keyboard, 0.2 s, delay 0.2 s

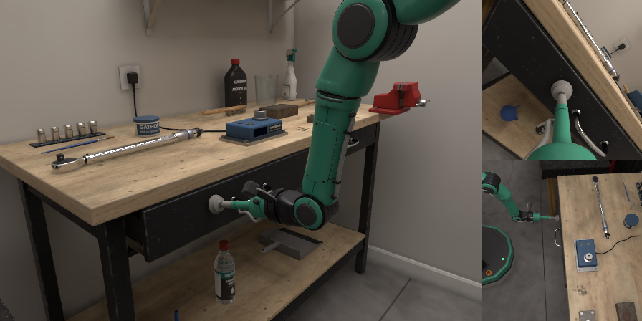R -64 344 776, -73 25 64, 23 -79 57, 0. Camera 412, 0 29 96, 100 1 0

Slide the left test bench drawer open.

> d2 r3 s2
